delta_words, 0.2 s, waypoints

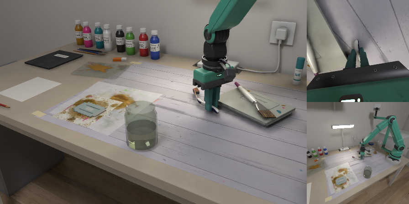R 160 427 810, -1 100 1, -86 0 -51, 13. Camera 448, -1 45 89, 100 3 0

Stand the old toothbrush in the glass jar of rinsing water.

R up 31 tipaway 5 cw 7 tipleft 3 close 13
